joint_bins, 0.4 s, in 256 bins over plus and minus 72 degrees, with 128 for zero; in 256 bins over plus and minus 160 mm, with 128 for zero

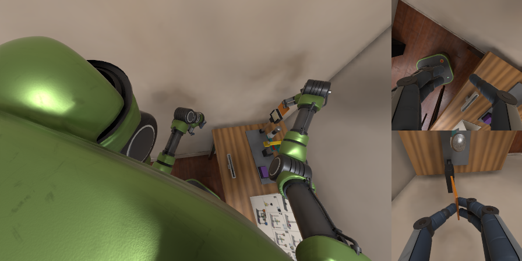R joints -10 38 71 -19 -74 -119, 764 -97 377, 18 30 -94, -73 68 8, 0, tips 0 -7 144, 12 8 146, -12 9 146. L joints 14 -18 121 23 -70 143, 404 261 233, 0 0 -100, 93 -37 -1, 46, tips 0 32 145, 12 -31 146, -12 -31 147. Torso joints 825. Base. Camera 84 37 1029, 35 25 -90, 58 -81 0

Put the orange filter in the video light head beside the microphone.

129 129 122 130 130 130 0 128 128 128 128 128 128 128 128 128 128 128 128 128 128 128 94 128 128 128 128 128 128 128 128 128 128 128 128 128
